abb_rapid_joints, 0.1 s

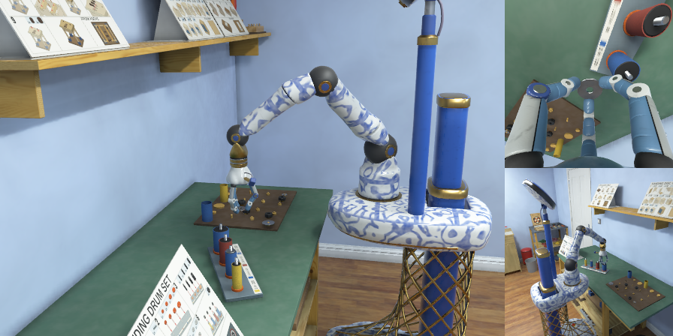R joints -42 38 -27 96 21 52 -8, 516 182 162, 0 0 -100, 97 25 0, 32, tips 0 -23 146, 21 13 147, -21 12 146. Torso joints 532. Base. Camera 43 1728 772, 26 -93 -28, -97 -26 -3
MoveAbsJ [-41.8,38.0,-27.5,95.8,21.0,51.7,-8.5], vmax, fine, tool0;
g_MoveTo 32.2;
Set_thumb [0.0,-22.6,146.3];
Set_index [21.3,12.9,146.7];
Set_middle [-21.5,12.3,145.9];
Set_torso [532.3];
Set_base [0.0,0.0,0.0];

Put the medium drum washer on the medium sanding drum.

MoveAbsJ [-46.2,42.0,-28.0,88.1,22.4,55.5,-3.0], vmax, fine, tool0;
g_MoveTo 17.8;
Set_thumb [0.0,-18.1,144.7];
Set_index [13.6,7.8,143.8];
Set_middle [-16.5,9.2,143.8];
